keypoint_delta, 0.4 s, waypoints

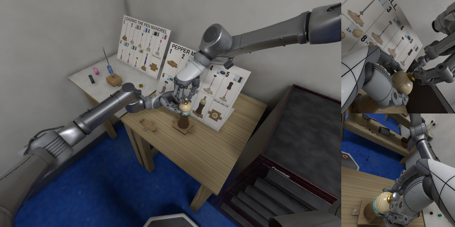R 61 428 444, -1 100 0, -88 0 -47, 22, tips 15 31 134, 26 69 135, 7 70 135, -10 44 71. L 58 481 448, 81 2 -58, -58 0 -81, 47, tips 13 -19 134, 26 -81 136, 7 -82 135, -11 -47 60. Base. Camera 624, 0 76 65, 100 0 0

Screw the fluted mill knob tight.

R499500499480499522520500475t500500500i500500500m500500500r500500500 L499500500509500511492500487t502478495i499509499m499511497r500500500 B500500500
